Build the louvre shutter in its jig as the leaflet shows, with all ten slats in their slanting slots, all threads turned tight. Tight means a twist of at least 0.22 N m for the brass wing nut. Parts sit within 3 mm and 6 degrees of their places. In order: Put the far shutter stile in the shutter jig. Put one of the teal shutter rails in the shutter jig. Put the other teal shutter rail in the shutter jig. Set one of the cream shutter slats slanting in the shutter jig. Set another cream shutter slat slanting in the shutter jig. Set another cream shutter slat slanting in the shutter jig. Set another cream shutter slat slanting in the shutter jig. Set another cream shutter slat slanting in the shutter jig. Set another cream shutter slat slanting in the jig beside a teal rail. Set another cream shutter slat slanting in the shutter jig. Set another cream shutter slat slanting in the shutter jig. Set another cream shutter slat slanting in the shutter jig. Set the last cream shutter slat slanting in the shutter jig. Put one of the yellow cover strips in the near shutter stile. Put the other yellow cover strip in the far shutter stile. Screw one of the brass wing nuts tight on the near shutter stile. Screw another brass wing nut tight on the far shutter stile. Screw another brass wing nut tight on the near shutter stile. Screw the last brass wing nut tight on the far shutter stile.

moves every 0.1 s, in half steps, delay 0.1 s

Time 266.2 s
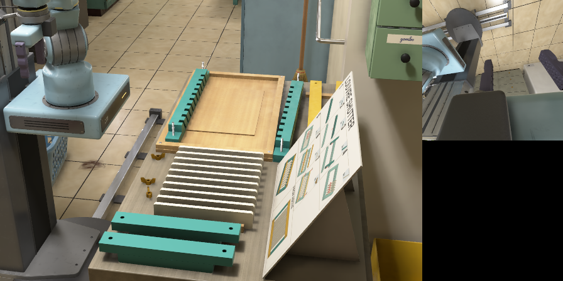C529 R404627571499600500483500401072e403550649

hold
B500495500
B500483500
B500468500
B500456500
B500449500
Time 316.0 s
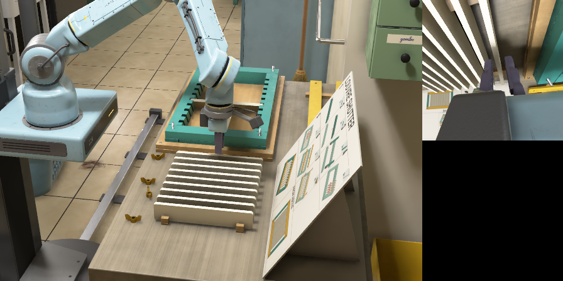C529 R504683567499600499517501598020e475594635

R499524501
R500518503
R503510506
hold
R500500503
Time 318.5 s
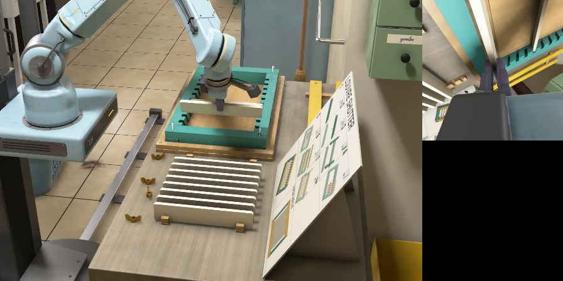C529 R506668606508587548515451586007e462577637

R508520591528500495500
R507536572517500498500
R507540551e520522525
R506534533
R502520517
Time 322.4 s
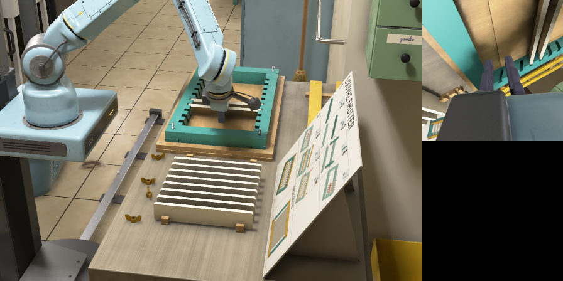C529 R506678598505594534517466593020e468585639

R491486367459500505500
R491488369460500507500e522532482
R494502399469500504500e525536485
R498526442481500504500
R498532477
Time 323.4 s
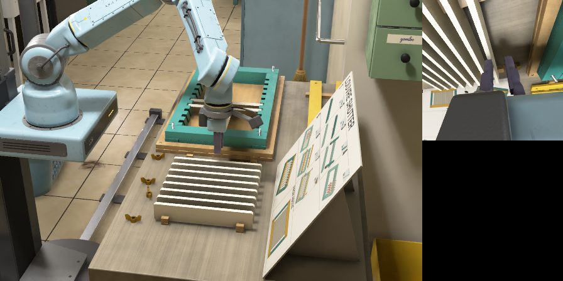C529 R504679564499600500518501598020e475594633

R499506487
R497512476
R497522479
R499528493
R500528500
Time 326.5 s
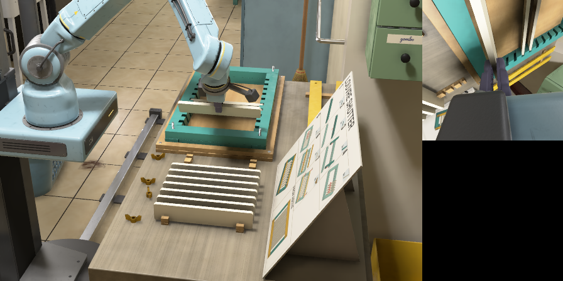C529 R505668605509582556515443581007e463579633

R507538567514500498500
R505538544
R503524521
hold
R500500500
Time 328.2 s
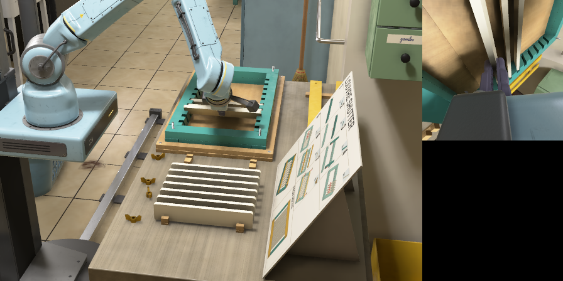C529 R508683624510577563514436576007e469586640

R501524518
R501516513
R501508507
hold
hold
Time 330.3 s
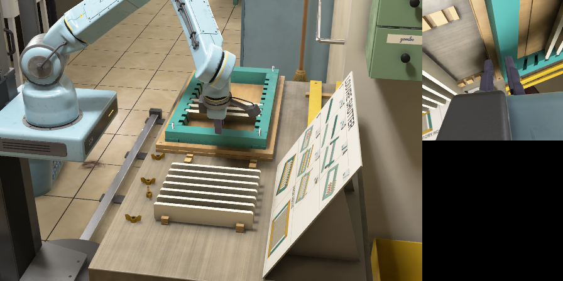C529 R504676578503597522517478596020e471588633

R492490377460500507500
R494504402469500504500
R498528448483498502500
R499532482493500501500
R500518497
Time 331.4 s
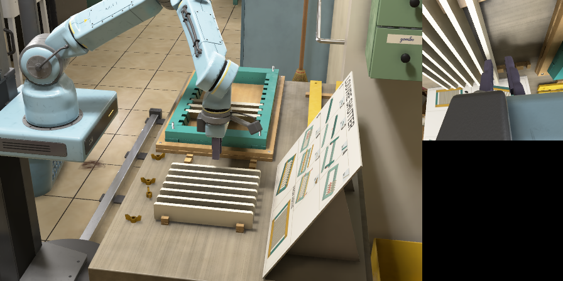C529 R502679557499600499517501598020e475596627

R497522479
R497530494
R499530501
R500524500
R501516504
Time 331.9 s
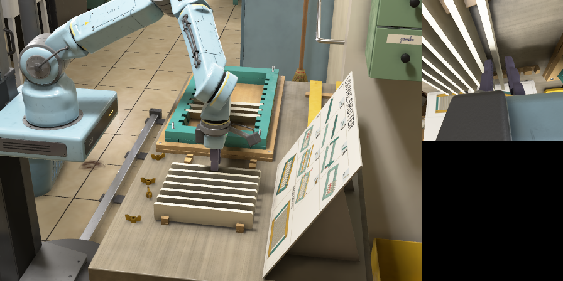C529 R502685554499600500518501598020e477599624

R501508507
R501504504
hold
hold
R500500500500500500480
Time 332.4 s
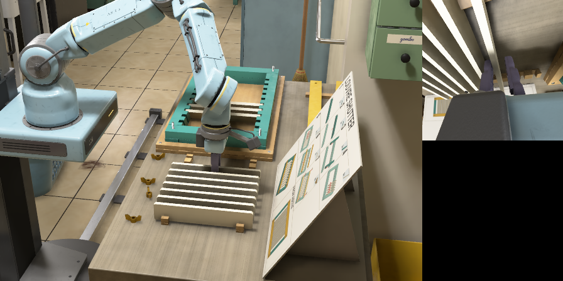C529 R502688555499600499518501598020e478601625

hold
hold
hold
hold
hold
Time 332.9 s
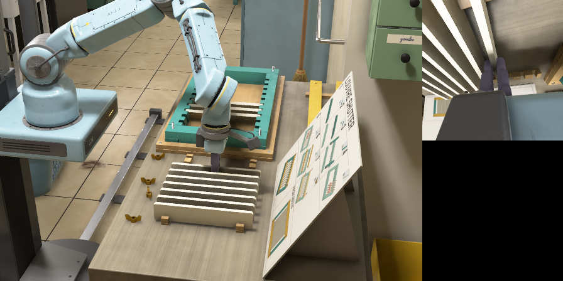C529 R502688555499600499518501598007e478601625

hold
hold
R500470500
R500442506501500499500
R500438527511500498500
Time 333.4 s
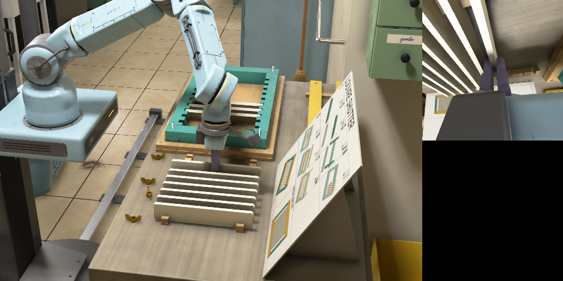C529 R502682555500600500517500598007e476597626

R501450551521500497500
R504466578531500496500
R503478601540500493500
R503484606546500493500
R504482608547500492500
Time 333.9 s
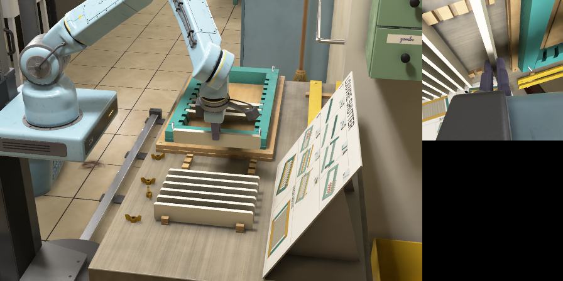C529 R503673577505595530517470594007e468586627

R504482608546500493500
R504486608544500495500e487484504
R506500598537500493500
R507518584527500494500
R506530563517500498500
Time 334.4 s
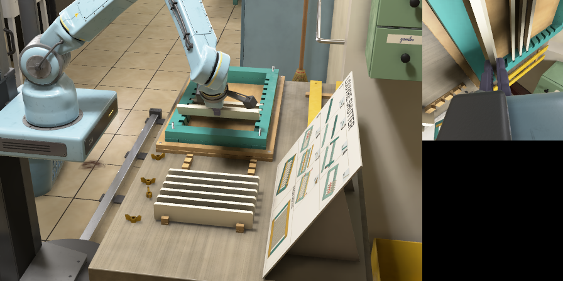C529 R505672604510579561514438578007e465582629

R505534541
R504520519
R500506506
hold
R500500500
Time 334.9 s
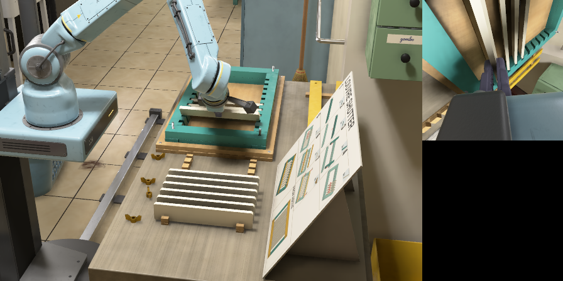C529 R505676610510577563514436576007e467584631

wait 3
R500506503
R501510507
R502514511
R502514514
R502520517
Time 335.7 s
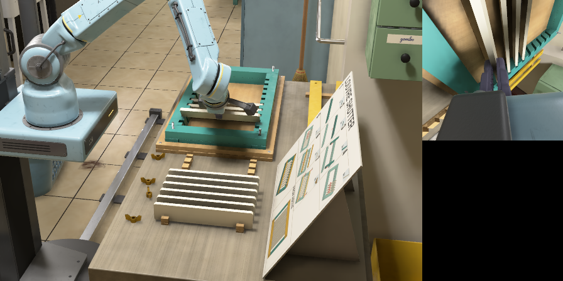C529 R506679612511577563514436576007e468585632

R503526521
R505528523
R505528523
R503524521
R501518516
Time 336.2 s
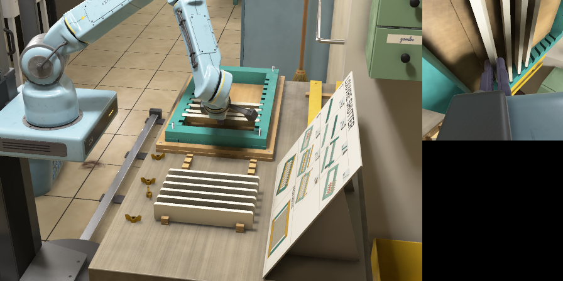C529 R507686617510577563514436576007e471588635

R501508507
hold
hold
R501502501500500500510
R501502501500500500509
hold
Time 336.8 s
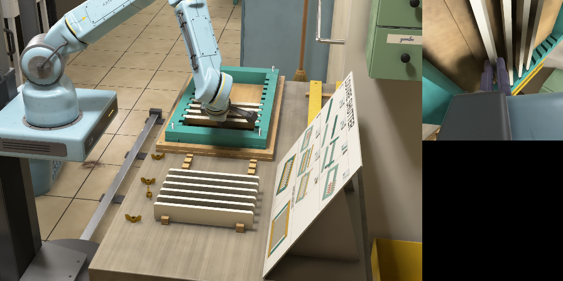C529 R507687619510577563514436576013e472589636

hold
R499490490
R494472473
R492462453496500501500
R492464439490500501500
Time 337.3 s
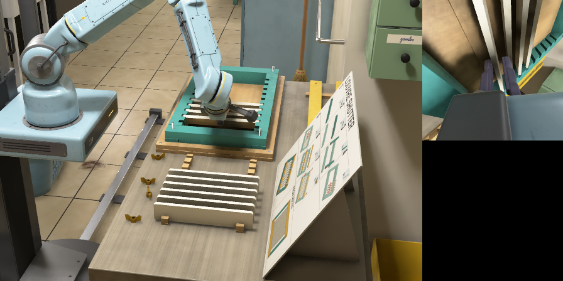C529 R506683615510577563514437576016e470587634

R495476421480500502504
R493486398470500506500
R492494382461500508500
R492496377459500508500
R494494375457500507500
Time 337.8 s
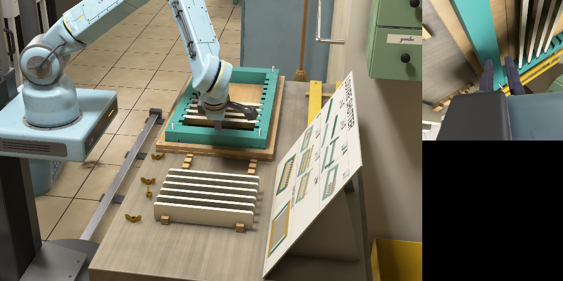C529 R504678588506591541516459590020e470588629

R492494377459500505500e519528488
R492494379460500507500
R493494387463500507500
R494500408469500504500
R497514443480500502500
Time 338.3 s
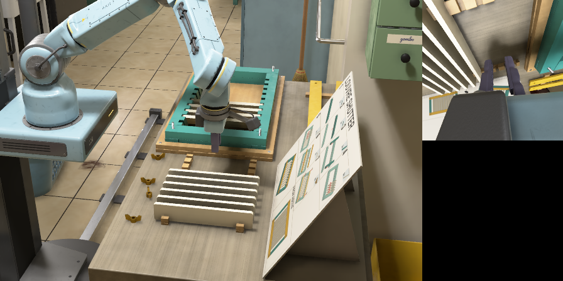C529 R502676556500600506518494598020e474595624

R500518473490500501500
hold
hold
hold
R500502500
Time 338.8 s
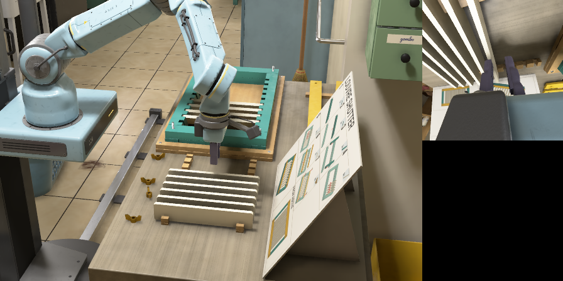C529 R501679551499600500517500598020e476598623

hold
hold
hold
R498506486
R494512473
R497522479
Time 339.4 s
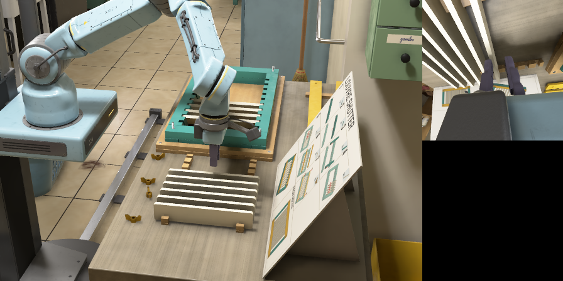C529 R501680548499600500518500598020e476599620

R499528493
R500528500
R500524500
R501516504
R501510507
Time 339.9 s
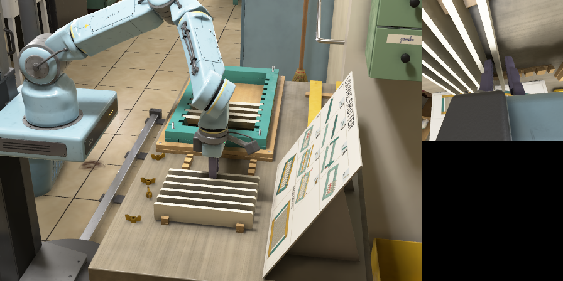C529 R501687547499600500518500598020e478603619

hold
hold
R500500500500500500480
hold
hold
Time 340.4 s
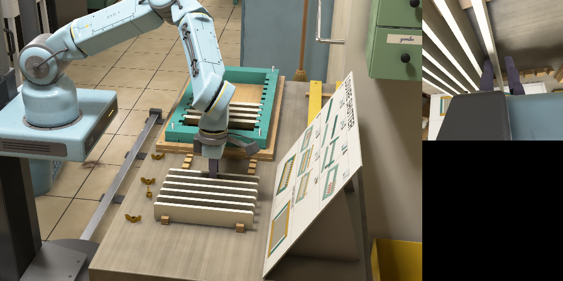C529 R501687548499600500517500598012e478603619

hold
hold
hold
hold
hold
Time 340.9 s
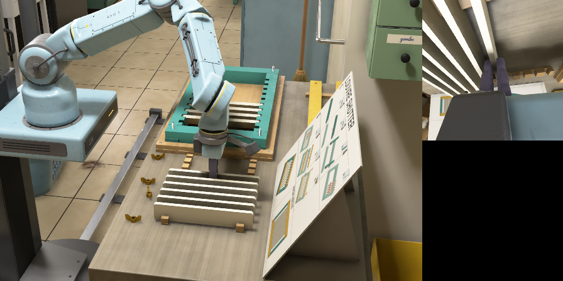C529 R501687548499600500517500598007e478603619

R500474500
R500450503
R499456523509500498500
R502476547520500498500
R504482572531500496500
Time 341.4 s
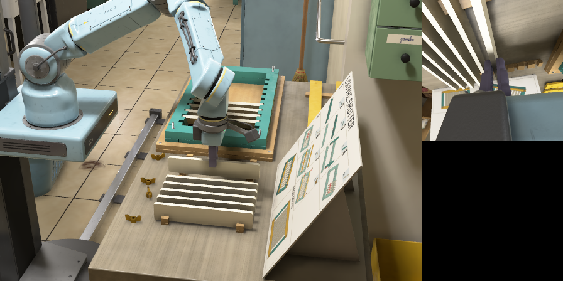C529 R501679553501600507517493598007e474596621

R504478592540500493500
R502474602544500492500
R502472605546500493500
R503472603546500493500
R505474602546500493500
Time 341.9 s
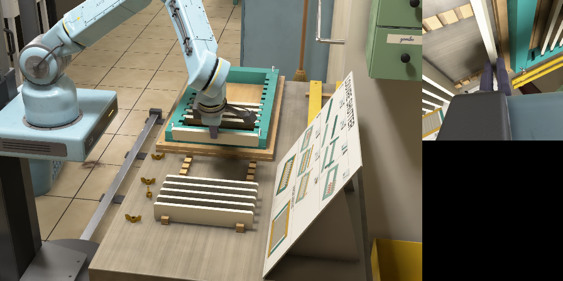C529 R502672580507589544516455588007e467586622

R506490595538500494500
R505508585528500495500
R505524564517500498500
R504530540
R504522519
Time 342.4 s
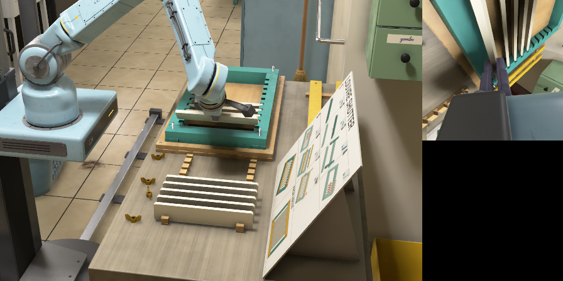C529 R503675600510577563514436576007e467585624

hold
R500500500
hold
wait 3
R501504504
R502508509
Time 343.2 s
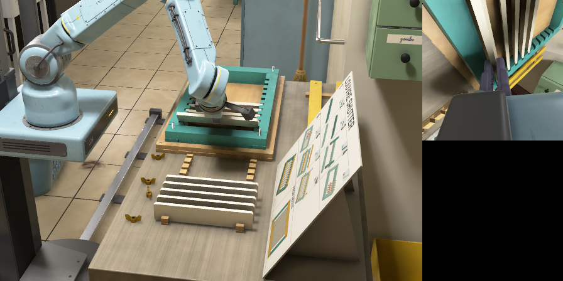C529 R504676601510577563514436576007e467585625

R502512511
R501514513
R502520517
R503526521e515516516
R505528523e516518518
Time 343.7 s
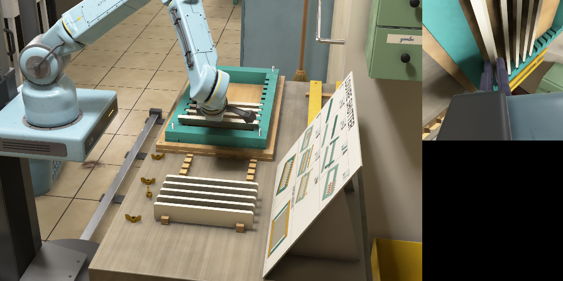C529 R504681605510577563514436576007e470588628

R505528523
R504522519
R502516514
R501508507
hold
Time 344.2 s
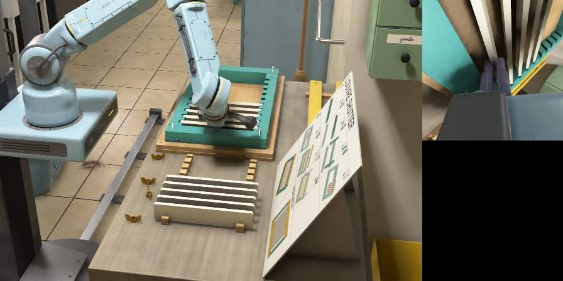C529 R505687609510577563514437576007e472591631

hold
R500500500500500500510
R500500500500500500509
hold
hold
R499498499
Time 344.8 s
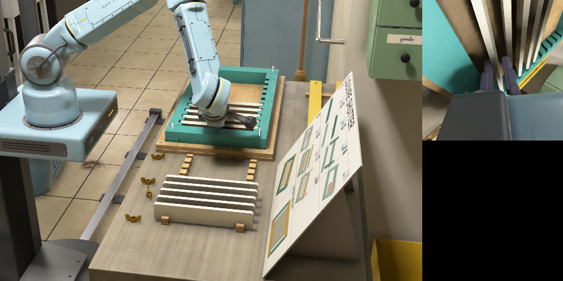C529 R505687609510577563514437576016e472591631

R496488490
R497474479
R495464472
R494464467500500500504
R496478460493500501500
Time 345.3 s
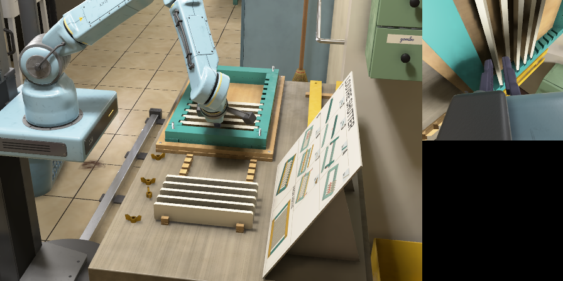C529 R504680604510577563514437576018e469587627

R498492450486500502500
R496498430477500505500
R495498404467500506500
R494498388462500506500
R493498381460500507500
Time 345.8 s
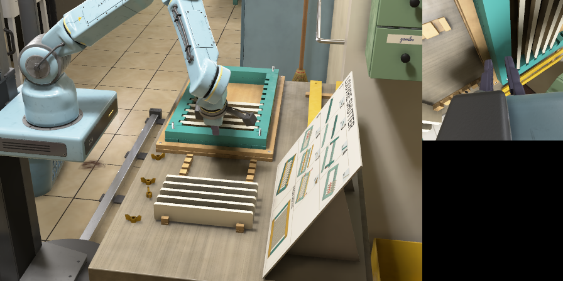C529 R503678582507590542516457589020e470589624

R491496375457500507500
R492496377457500507500
R493496384460500507500
R494498394463500507500
R496508425473500503500
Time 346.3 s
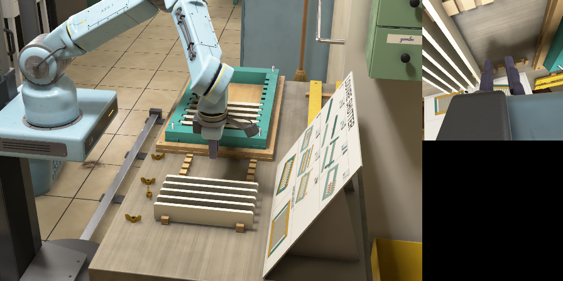C529 R500677549500600506517494598020e474597618

R497518459484500501500
R499516482493500501500
hold
R500500500
hold
hold
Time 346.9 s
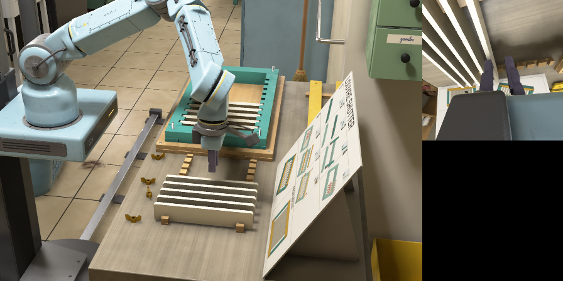C529 R500679544499600500517501598020e476600617

R498504486
R494510473
R495522480
R499528493e510522496
R500528500
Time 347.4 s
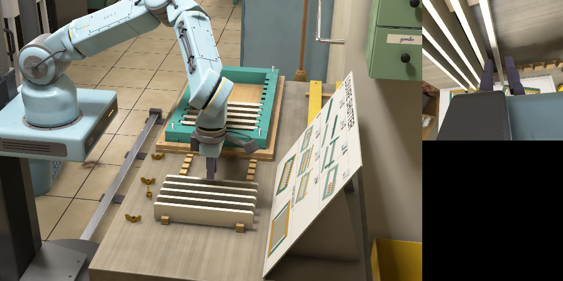C529 R499684540499600500517501598020e477603614

R500524500
R500516503
R501510507
hold
hold
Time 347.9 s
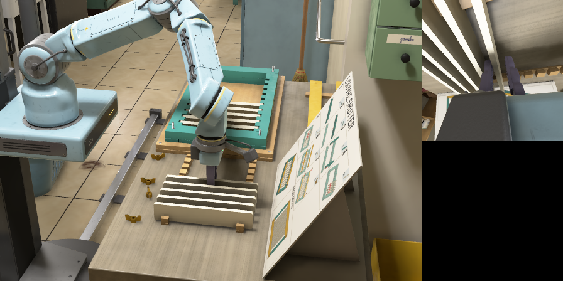C529 R499688541499600500517501598020e478605614

hold
R500500500500500500480
hold
hold
hold
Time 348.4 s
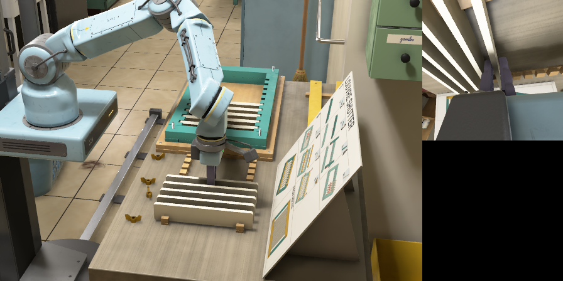C529 R499688541499600500517501598008e478605614

hold
hold
hold
hold
R500480500
R500458503
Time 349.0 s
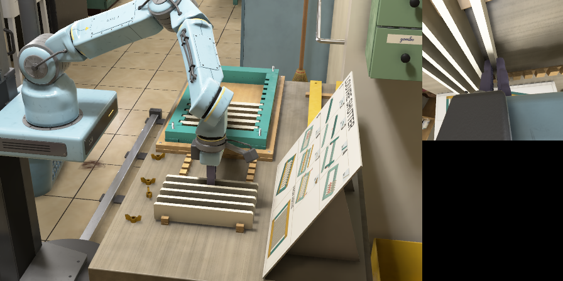C529 R499687541499600500517500598007e477604614

R501436510
R503426527503500500500
R507438567510500499500
R513464605517500498500
R516484624520500498500
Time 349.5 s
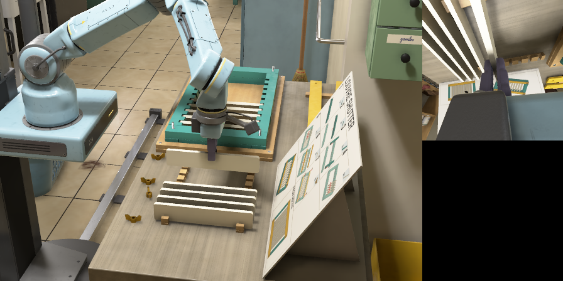C529 R501671551500600504517496598007e472592624

R516492627520500498500
R516494629521500497500
R515496628521500497500
R515496628521500497500
R515494631520500498500
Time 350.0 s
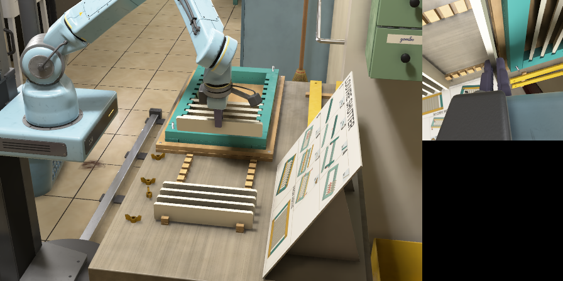C529 R505669586504597523517477596007e467583641

R516494629520500498500e478482561
R516494627521500497500e479486557
R516494629521500497500
R515492628519500496500
R516494629519500496500
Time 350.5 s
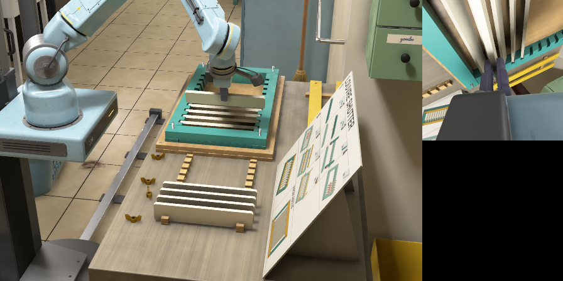C529 R510667622506591540516459590007e461578657

R516492627521500497500
R515492625521500497500
R515494625520500495500
R515500622519500496500
R515508617517500498500
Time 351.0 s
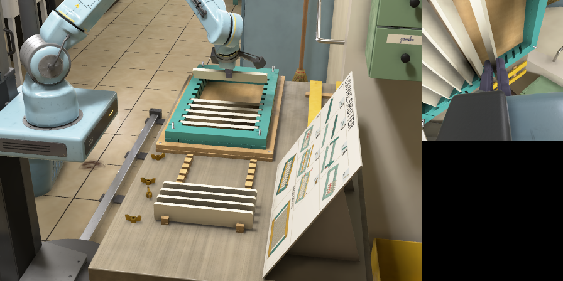C529 R514666657510582556514443581007e455577670

R513526600511500498500
R511544577506500497500
R508548555e514536539
R506538536e512530530
R502520517
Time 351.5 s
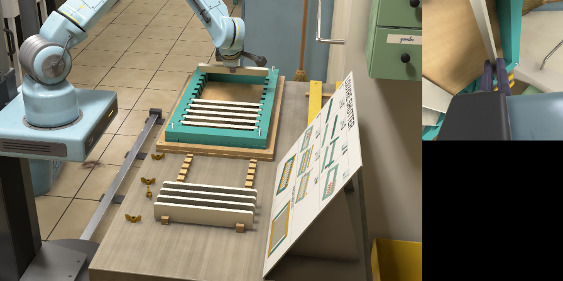C529 R518675679511578562514437576007e457584680

R501508504
hold
hold
R500500500501500501500
hold
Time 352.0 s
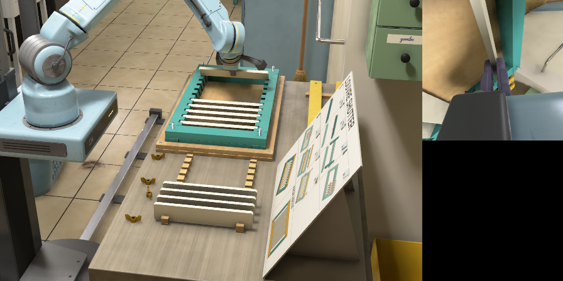C529 R518677680511577562514437576007e457585681

hold
R503502503
R504506507
R502510511
R501514513
